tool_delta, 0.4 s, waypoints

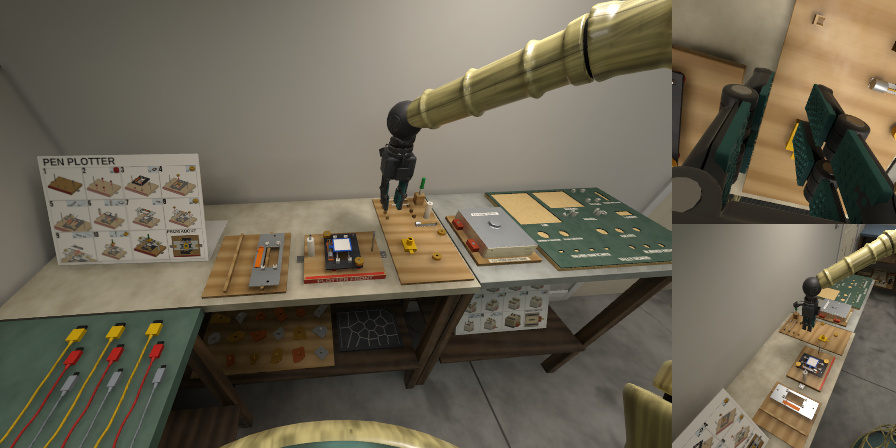R 165 423 634, -1 100 -1, 100 1 8, 28. Base. Head -3 39. Camera 550, 0 63 78, 100 0 0

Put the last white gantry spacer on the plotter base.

R562654527499500500500 B500500500
